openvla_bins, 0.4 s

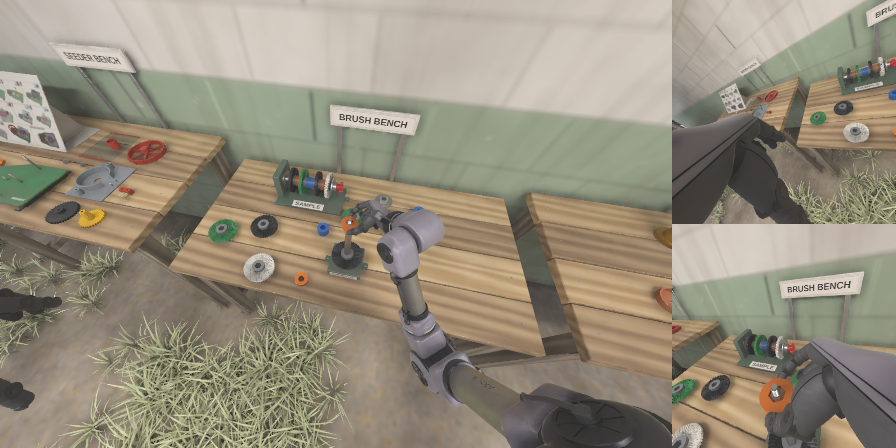R 47 -1 640, -67 37 64, 16 -77 62, 27, tips 16 18 124, 23 74 125, 5 45 62, -12 43 56, -28 41 50. L -384 156 282, 0 57 82, 46 73 -51, 96, tips 15 12 123, 26 -105 124, 5 -106 125, -16 -106 122, -40 -102 103. Base. Head -27 55. Camera 781, 0 -57 -82

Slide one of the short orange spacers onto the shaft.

127 134 136 128 128 128 31 129 132 126 128 124 126 128 128 128 128 128 128 128 128 128 128 128 128 128 128 128 255 128 128 128 128 128 128 128 128 128 128 128 128 128 128 128 128 128 128 128 128
